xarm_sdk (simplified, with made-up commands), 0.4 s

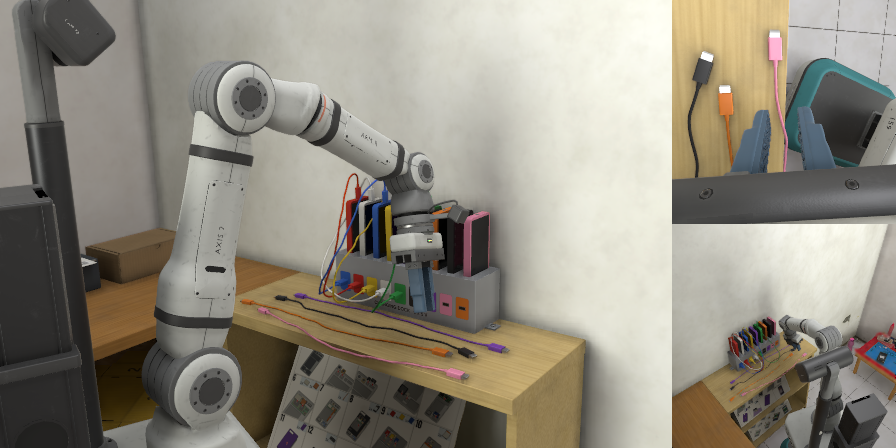R 470 6 109, -9 -31 -95, -86 -46 23, 22. Camera -184 -921 532, 45 86 -24, 88 -47 -4
arm.set_servo_cartesian([469.6, 5.7, 109.5, 166.3, -13.3, -58.8])
arm.set_gripper_position(169)

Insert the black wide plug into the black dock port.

arm.set_servo_cartesian([516.2, -6.1, 80.9, 175.0, -15.1, -77.6])
